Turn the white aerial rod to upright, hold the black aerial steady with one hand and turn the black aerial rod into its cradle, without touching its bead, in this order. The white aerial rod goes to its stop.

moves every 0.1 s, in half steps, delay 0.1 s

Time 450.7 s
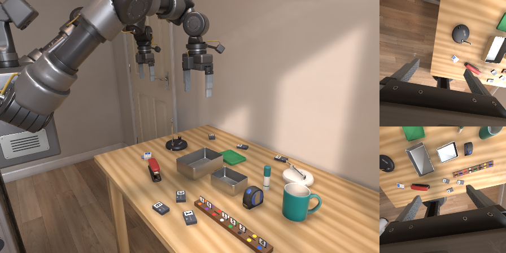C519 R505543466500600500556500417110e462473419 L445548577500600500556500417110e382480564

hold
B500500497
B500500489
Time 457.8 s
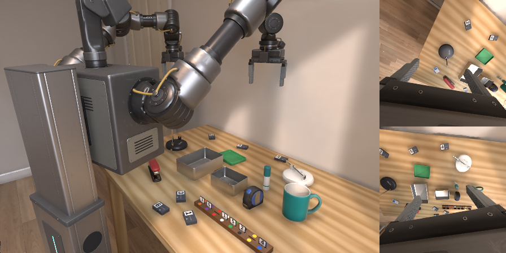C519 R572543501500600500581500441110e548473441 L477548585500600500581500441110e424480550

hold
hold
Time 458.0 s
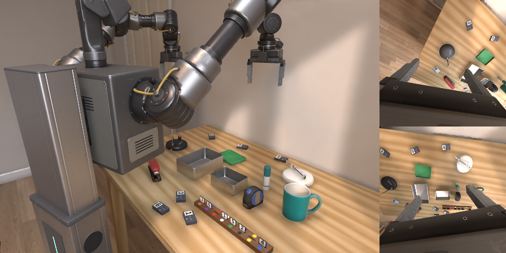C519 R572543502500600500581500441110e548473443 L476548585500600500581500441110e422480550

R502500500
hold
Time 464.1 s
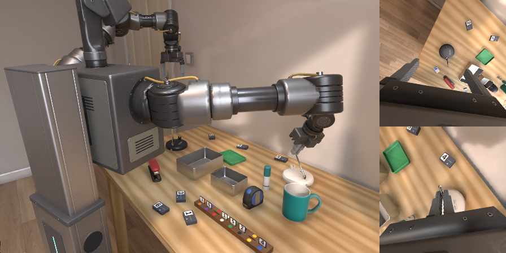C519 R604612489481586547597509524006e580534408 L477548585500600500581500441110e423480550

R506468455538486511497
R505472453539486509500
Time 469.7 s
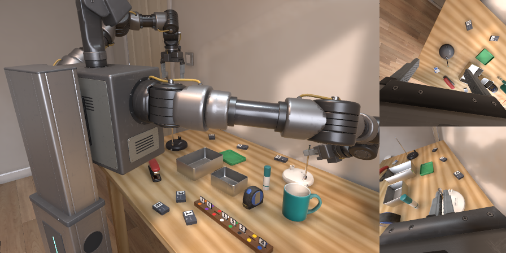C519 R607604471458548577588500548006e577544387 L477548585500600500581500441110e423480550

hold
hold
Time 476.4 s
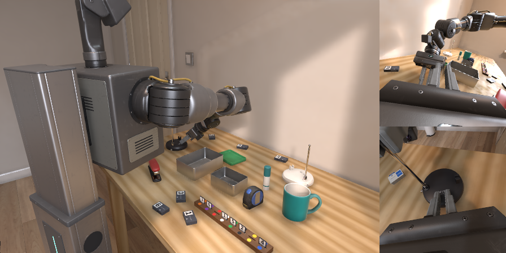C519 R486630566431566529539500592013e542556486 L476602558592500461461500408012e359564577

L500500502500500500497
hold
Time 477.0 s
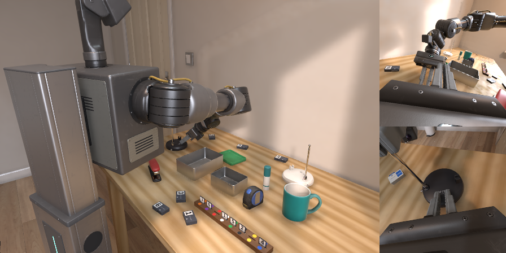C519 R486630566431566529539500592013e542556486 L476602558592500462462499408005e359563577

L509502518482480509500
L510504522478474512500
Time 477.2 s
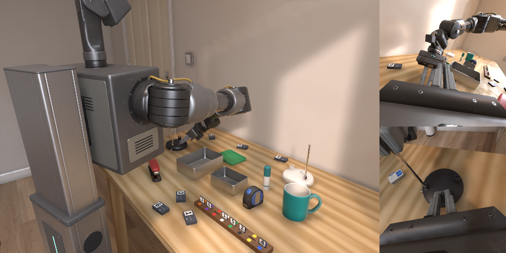C519 R486630566431566529539500592013e542556486 L477602560594501467467494406005e359564577

L511506526475472514500
L511506526475472516500
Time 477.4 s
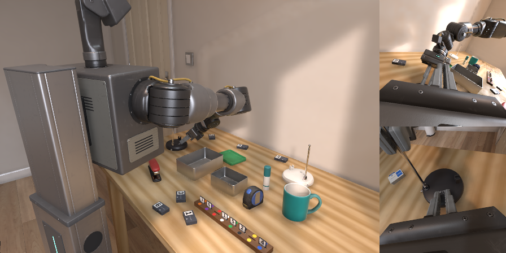C519 R486630566431566529539500592013e542556486 L478602562597502476476485404006e357565576

L511508526476472518500
L511510526476472520500
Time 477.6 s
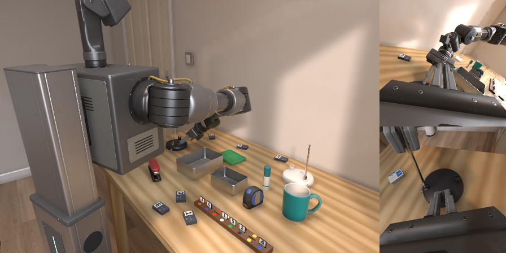C519 R486630566431566529539500592013e542556486 L479603565599506484486476404006e356565576

L511512526476472520500e505488505
L511512526477472522500e510482508
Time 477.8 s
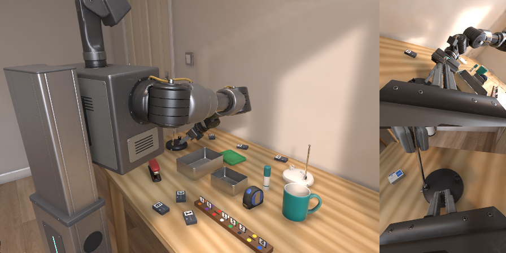C519 R486630566431566529539500592013e542556486 L480604567599512493497467406006e356564576

L510514524477474524500
L510516524477476524500
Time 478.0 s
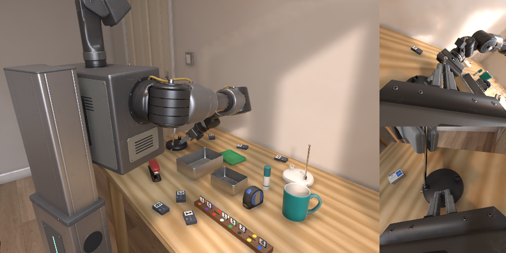C519 R486630566431566529539500592013e542556486 L481605570598520501509460409006e357563577

L510518524477476524500
L510518522480476526500
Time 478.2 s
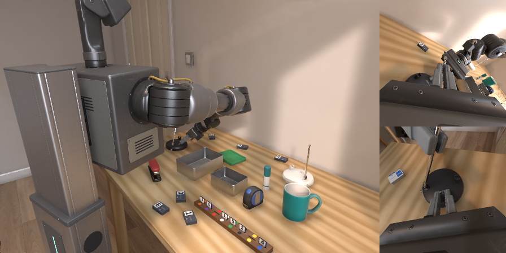C519 R486630566431566529539500592013e542556486 L482606572596528507520454413006e358561578

L509520520480478528500
L509520520478480528500
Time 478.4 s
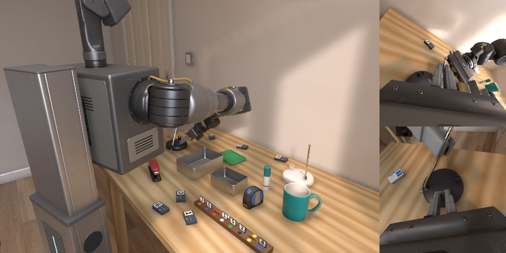C519 R486630566431566529539500592013e542556486 L482608574592537512531450419006e360559579

L509522520479482530500e547456515
L509524518479482530500e555450515
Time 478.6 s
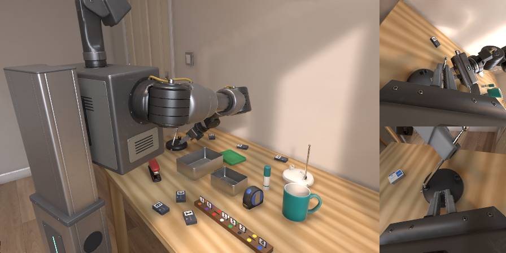C519 R486630566431566529539500592013e542556486 L483610576587547515541448425006e364555580

L507524519479482532500e559454512
L506526517479484532500e558458510
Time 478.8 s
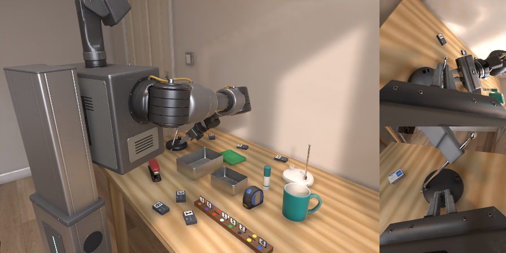C519 R486630566431566529539500592013e542556486 L484613578581557516551447432006e369550582

L506526517479484532500
L504528516479486532500
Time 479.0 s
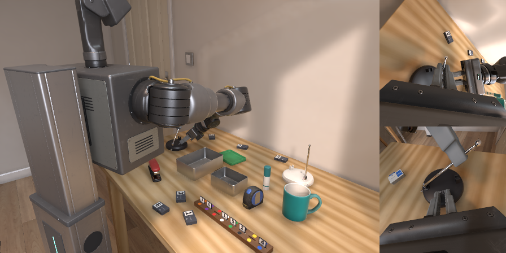C519 R486630566431566529539500592013e542556486 L484615580573567515560448438006e374546583

L503528514479488534500
L503530512479490534500
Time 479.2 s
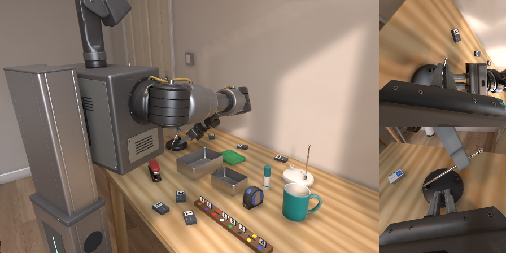C519 R486630566431566529539500592013e542556486 L485618581564575512568451445006e381543583

L505530511479492532500
L504526507482494527500
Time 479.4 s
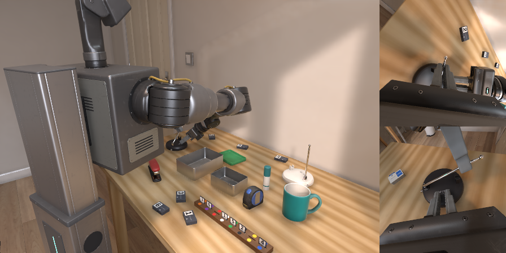C519 R486630566431566529539500592013e542556486 L485621582555583508575456451006e388541583

L501518506488496519500
L501512504492498510500
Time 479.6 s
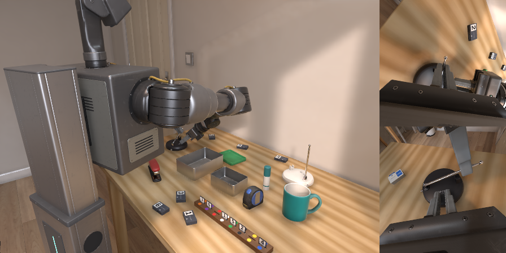C519 R486630566431566529539500592013e542556486 L485623582547588504580460455006e394539582

L501506504497498505500
hold
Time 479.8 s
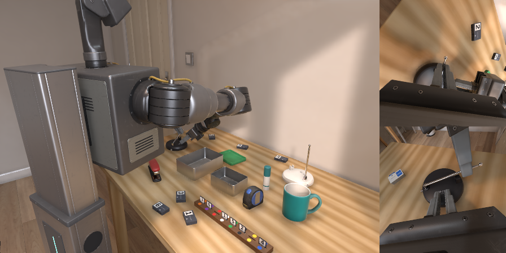C519 R486630566431566529539500592013e542556486 L485624583544590502581461457005e397539582

hold
L500502502500500500500
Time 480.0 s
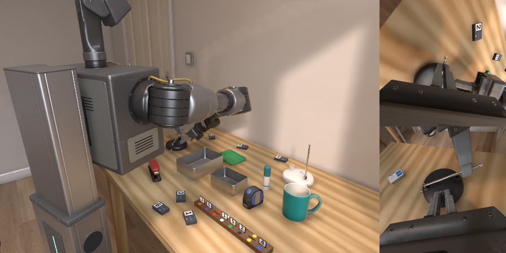C519 R486630566431566529539500592013e542556486 L485624583544590502582462457005e397539582

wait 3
L503504503
L503508503e508496500
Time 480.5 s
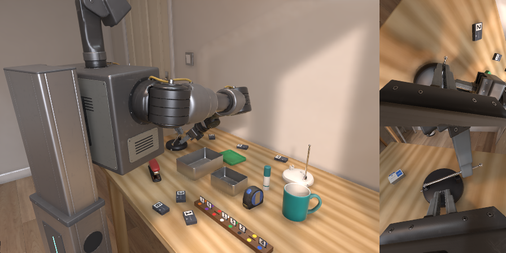C519 R486630566431566529539500592013e542556486 L485624583544590502582461457005e397539582

L503512505499500502500e514498499
L502514508495500505500
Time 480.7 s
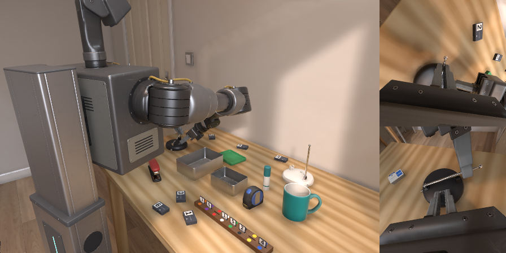C519 R486630566431566529539500592013e542556486 L485625583543590502582462457006e398539581

L501520506490500511500
L501522506487500514500
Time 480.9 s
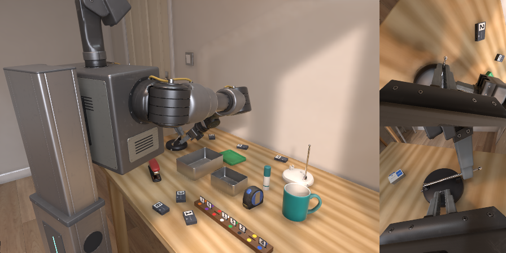C519 R486630566431566529539500592013e542556486 L485627583541591499583462458006e399539581

L501524504485500516500
L499522502485498516500
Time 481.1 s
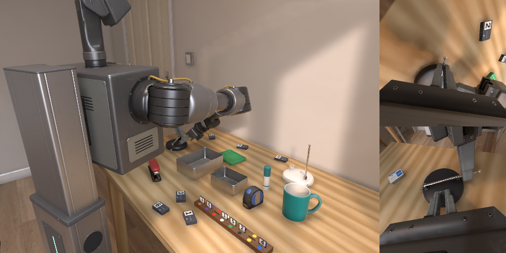C519 R486630566431566529539500592013e542556486 L485629583537593495584464460006e402540580

L498516500489498513500
L498512500494500510509
